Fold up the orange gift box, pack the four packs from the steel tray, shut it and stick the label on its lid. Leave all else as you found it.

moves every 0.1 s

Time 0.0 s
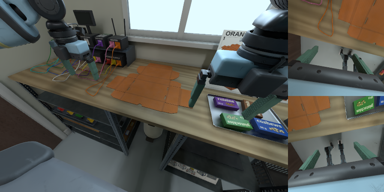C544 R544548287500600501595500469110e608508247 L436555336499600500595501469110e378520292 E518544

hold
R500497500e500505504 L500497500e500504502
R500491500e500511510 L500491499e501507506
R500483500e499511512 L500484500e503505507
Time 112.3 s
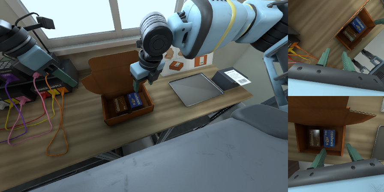C553 R500576323485598514577503563066e585520316 L434560312520597514573494432039e376535251 E482553

R538468515501468503500 L503494518504528502500e513496516
R530472517501468503500 L504494518503528502500e513496515
R520477519501468502500e518502492 L504495516503526502500e513496515
R507483521502468501500e502500499 L502498510502516501500
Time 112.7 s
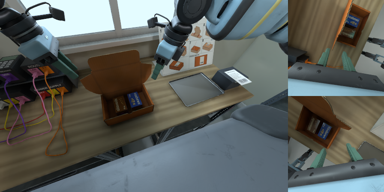C553 R512565329477597507546505589066e600522310 L436558319522597509544499410039e381533257 E482553

R497487523502468501500e491501505 L500499504501506500500
R491492524502469500500e480501510
R487493526503468500500
R486493526503468500500
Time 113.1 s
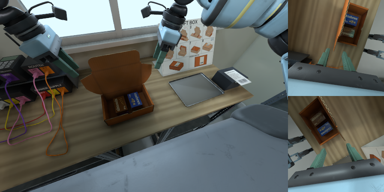C553 R511560339475597498500503600066e594523313 L436557320523597508535500406039e382533258 E482553

R487495524502470500500
R491497515502481500500
hold
hold
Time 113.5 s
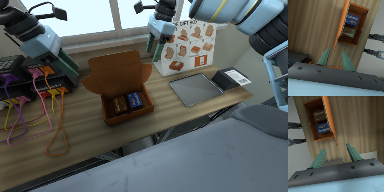C553 R507558347478597492466500594066e586523316 L436558320523597508535500406039e382533258 E482553

hold
hold
hold
R500500501 L499500501
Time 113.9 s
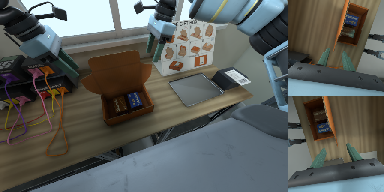C553 R507558347477597492466500594066e586523316 L436558320523597508535500406039e382533258 E482553

R499500502 L499500502 B498499500
R498500503 L498500503 B496498501
R498500504 L498500505 B495498501
R497499506 L497499506501501500500 B493497501
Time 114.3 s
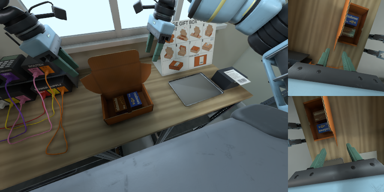C553 R506558348477597492466500594066e584523317 L435558322523597508535500406039e383533258 E482553

R495500508 L495500509 B491497502
R495500508500501500500 L495500510 B490496503
R495500509 L494500510 B489495503
R494500510 L493500512 B488494502
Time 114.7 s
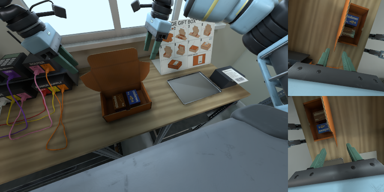C553 R504558352477597492467500594066e581523318 L433558326523597509535500406039e384533260 E482553

R494500512e488497502 L493500513500501501500 B487494502
R493500512500501500500e488495501 L493500514 B486494503
R492500512 L492499514 B485494504
R493500512 L492500514 B485494503
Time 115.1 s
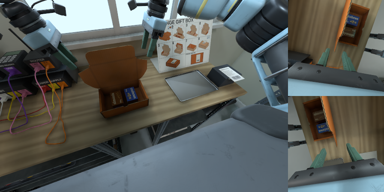C553 R501557357477597492468500595066e575522319 L430557332523597508534500406039e387532262 E482553

R493499513 L492499514 B485494503
R493501513500501500500 L493501514500501500500 B485494503
R493501513 L493500514 B486494503
R493500512 L493500514 B487494503
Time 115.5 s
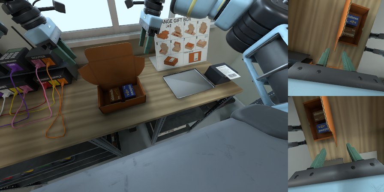C553 R498557362477597492469500595066e569522319 L427557338523597508533500406039e391531266 E482553

R494500511 L494500513 B487495503
R495501510500501500500 L494501511501501500500 B488496503
R495500509 L494500509 B490496502
R495500508 L495500509 B491496502
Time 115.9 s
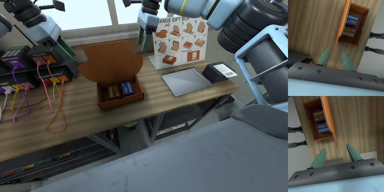C553 R496557367477597492469500595066e563522320 L424557343523597508532500405039e395530268 E482553

R496501507 L497501509 B493497501
R498500505 L498500506 B494498501
R498499503 L498499503 B496498501
L498500501
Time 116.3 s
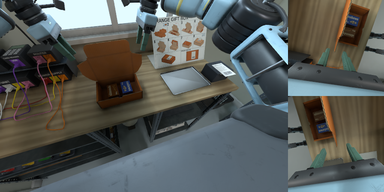C553 R495557369477597492469500595066e560522320 L423557345523597508532500405039e397530270 E482553

R500500501
R500501502
hold
L500500500
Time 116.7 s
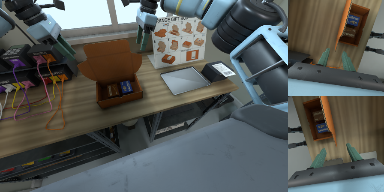C553 R495557369477597492469500595066e559522320 L423557345523597508532500405039e397530269 E482553

hold
hold
hold
R497514498500501500470 L503514500500500500496
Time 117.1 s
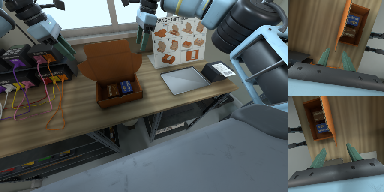C553 R495558369477597493470500595066e559522320 L423558345523597508532501405039e397530270 E482553

R494528495501502500500 L506528499500499500500
R494535494500503500500 L507535499
R494531495500503501500 L506532500500499501500
R496519497 L504520499
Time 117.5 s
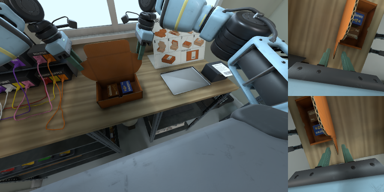C553 R492571367476597494473500596036e563529321 L426571345522597509533501406035e395537269 E482553

hold
hold
L500500500
R500500500500500500464 L500500501500500500464
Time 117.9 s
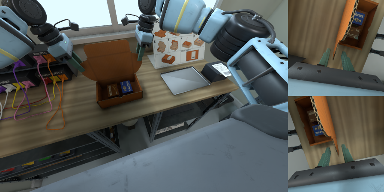C553 R492572367476597494473499596036e563530321 L426572345522597509533501406035e394539269 E482553

hold
L500500500
hold
hold
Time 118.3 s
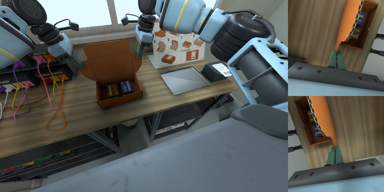C553 R492572367476597494473499596002e563530321 L426572345522597509533501406002e394538269 E482553

hold
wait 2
R501500497500513500500e510495499 L502500497500488500500
R501500493500525500500 L503500493500475499500
R501500491500530500500 L505500492501470499500e484501488
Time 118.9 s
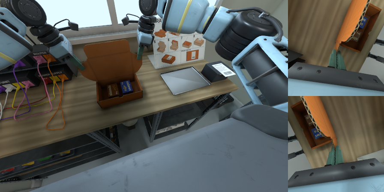C553 R492572366475597499491499600002e567529321 L426572344520597513550501413002e392539267 E482553

R500500490500530500500 L506500492501470499500
R500501490500531500500 L506501493501469499500
R499501490501531501500 L507501493502469499500
R498501490501531501500e507492498 L508501493503469499500
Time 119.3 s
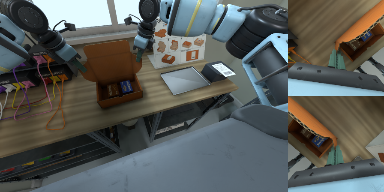C553 R492572361476596513535497594002e573527320 L429572341512597523582503444002e387540263 E482553

R497501490502531502500e504489497 L508502494504470499500
R497502490502531503500e501490498 L508502494505470499500
R497503489503530503500e499491498 L509503494506470499500
R497503490503531504500 L509503494507469498500
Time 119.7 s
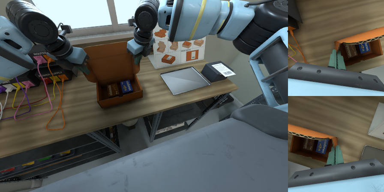C553 R490573357480594528573495569002e575522319 L433573338500594533599505485002e386540262 E482553

R496504490504531506500 L509504494508469497500
R496504490505531507500 L509505495509469497500e502501502
R497506489507529509500 L509506494512471497500
R501511487514522511500 L508511489519478499500
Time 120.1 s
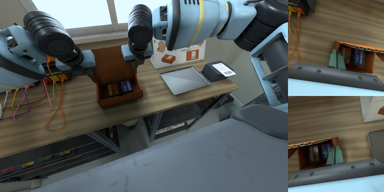C553 R488574352485588545595500531002e572520318 L438574335486588545596501529002e387540263 E482553

R504516484521514512500e503502500 L506516484525487503500
R507520483526507511500e500505501 L504521483528493506500
R508523485527503510500e495515504 L502523484529497507500e492521490
R508524488528501509500e490526507 L500525486529500509500e495523492
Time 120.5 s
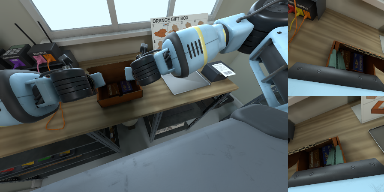C553 R489582345478561576597506523002e572523320 L441581329474562574592494538002e384548260 E482553

R507524491527500508500e484532507 L499525489527501510500e498526494
R506522494524500506500e483532506 L498523491524501509500e502528496
R505517497519500505500e485527503 L497518494518501507500e503523497
R504510499510500503500 L497510496510500504500e501513498
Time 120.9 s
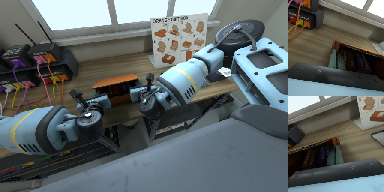C553 R490589341472532591596506527002e564536322 L442589325471532590594494533002e385558259 E482553

R503501501500501501500 L497502499501499500500e498501498
R502491505490501497500 L496492502491499496500e495487498
R501484507481501494500 L495485505482499494500
R501481510477501493500 L494482507477499492500
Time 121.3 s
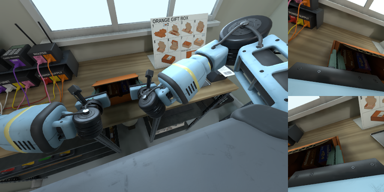C553 R490588342473541587596504527002e568531321 L442587325471541587594495533002e384554259 E482553

R500480511476501493500e519469493 L493481510476499492500e494487497
R499483511480501494500e513474493 L494484509480500493500e498477500
R499488508486500496500 L494488507486500495500e499476501
R501493505492500498500 L496493504492500497500
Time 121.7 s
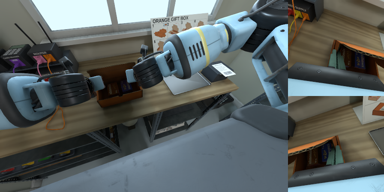C553 R489581345478566571596503527002e573520318 L440581329477566571594497533002e383544259 E482553

hold
R502498503
hold
hold
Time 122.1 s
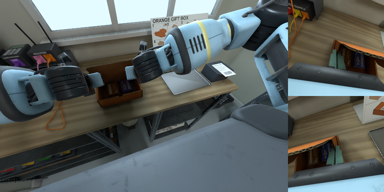C553 R489580345478568570596502527002e574519318 L440580329477568569594498533002e383543259 E482553

R502500502500501501528 L497500500501499500538
R502501504502500501500 L497501501502501501500
R502501504504497500500 L498502501503503502500
R503497499504495498500 L499499497501504503500
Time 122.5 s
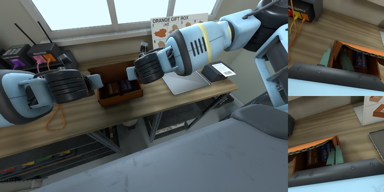C553 R490580346477566571595500530002e575520318 L439580329478566572595499531040e382544258 E482553

R505492493502495497500 L500493492500505504500
R509486488500493498500 L500484484498508505500
R515485488496492500500 L498479479497511506500
R523493501487493506500e548500486 L489477482494518509500
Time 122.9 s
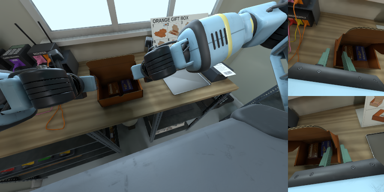C553 R495575342471569566592500540030e582517316 L439574322482567572598508517040e378540254 E482553

R528503516478495512500e559512482 L481479488491524511500
R529508525473495516500e557519480 L479482494490527513500
R525510528473495517500e544527484 L483485497492528514500
R509512533474494515500e517535498 L491487500495527515500
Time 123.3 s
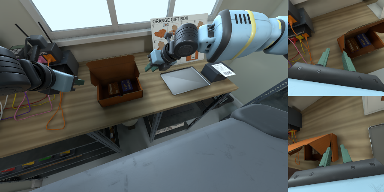C553 R506579353450580534585536539030e605525308 L431566320496574568593527475040e369533241 E482553

R495519535475493513500e491541512 L497492502496525515500
R484520533478493511500e474532518 L500495505498522513500
R481518530482494509500e467527518 L502496505499518511500
R480516527485494508500e459524519 L502496503499516511500
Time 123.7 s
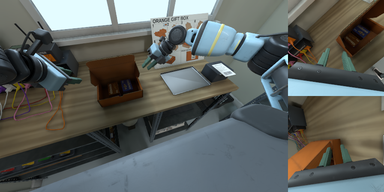C553 R500587367436577503574560532030e596539315 L431564321502576565574542448040e369529238 E482553

R479518523485494507500 L503497502499517511500
R476516519487495507500 L504496504500518511500
R474517515489496506500 L504497504500519512500
R470517507491497505500 L505496505500521514500
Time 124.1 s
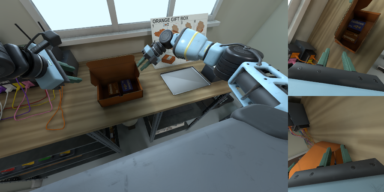C553 R489594374429569484565572524030e576549320 L433562322507577563549553430040e370528239 E482553

R465517495494498504500 L505495505499524515500e505491505
R461517488496499503500 L504497504499520512500
R460516485497500502500 L502497502500510506500
R470512489497500501500
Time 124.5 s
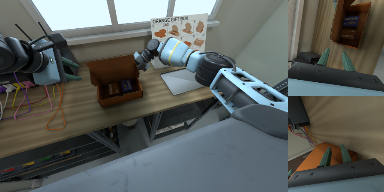C553 R473602369427565478561576521030e561556321 L434561324510579561524557422040e371526241 E482553

R487505495499500501500
hold
hold
hold
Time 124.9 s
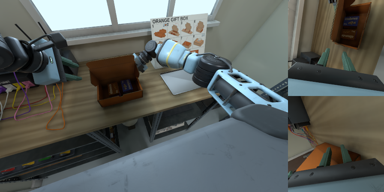C553 R471602369427564478561577521030e558557320 L434561324510579561524557422040e371526241 E482553

hold
R501500500 L517499508498500499500
R502500498 L535498517495500498500
R504500498 L544497522494500499500e531489539
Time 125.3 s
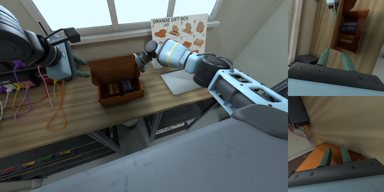C553 R472602368427564478561577521030e560557321 L443561329511582557526553419040e376525248 E482553

R504500498e507497501 L543497521494500499500e534489536
R503500498 L541496520494500498500e533492532
R502499497 L537496518495500498500e534493529
R503501497500501500500 L523498512
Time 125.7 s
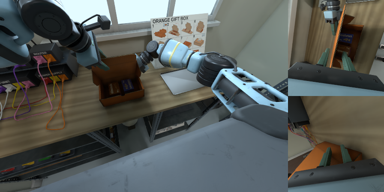C553 R473602367427564478561577520030e562556321 L460559337513586550526546415040e391520263 E482553

R503500498 L509499504
hold
hold
hold
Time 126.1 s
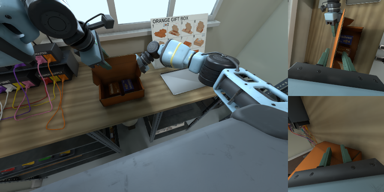C553 R474602367426564479561577520030e564556321 L461559337513586550526546415040e393520264 E482553

hold
hold
hold
L499499500
hold
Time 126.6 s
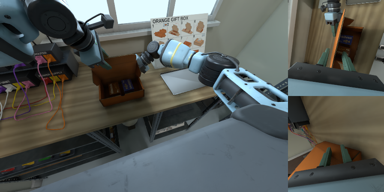C553 R474602367426564479561577520030e564556321 L461559337513585550526546415040e393520264 E482553

hold
hold
L500500500500500500460
hold
hold
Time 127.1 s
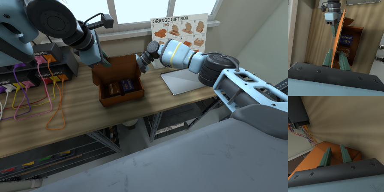C553 R474602367426564479561577520030e564556321 L461559337513585550526546415021e392520264 E482553

hold
hold
hold
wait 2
L500502498509500503500
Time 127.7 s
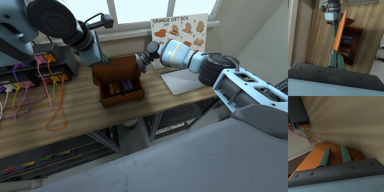C553 R474602367426564479561577520030e564556321 L461559337513585551526546415002e392520264 E482553

L501504496519500506500
L501507494525500508500e492497492
L501508494528500509500
L500509494530500510500
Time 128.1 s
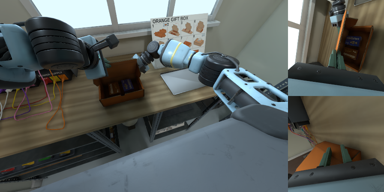C553 R474602367426564479561577520030e564556321 L461560335505564577520575437002e389520261 E482553

L500510496530500510500
L500510497530500510500
L500511498530500510500e507527512
L500511499530500510500e510528513
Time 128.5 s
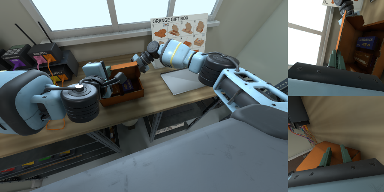C553 R474602367426564479561577520030e564556321 L462563333499528596509596472002e390530265 E482553

L501511499530500510500e514530514
L501511500530499510500e515530514
L501510500527499509500e513532510
L500507499517500505500e506523504
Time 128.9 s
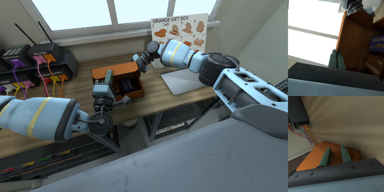C553 R474602367426564479561577520030e564556321 L462566333498483599495598517002e396543270 E482553

L500504499506500502500e502510501
hold
hold
R500500499 L500499500490499497532
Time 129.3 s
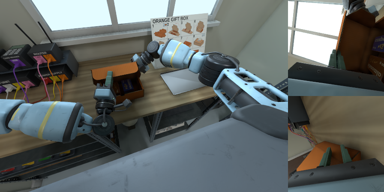C553 R474602367426564479561577520030e564556321 L462567332499473596492596527002e396545270 E482553

R500500498 L501495498480499494500
R501500498 L507489489475499492500e492477495
R501500498 L514485480472500491500
R501500498 L517482480471499490500e501479499
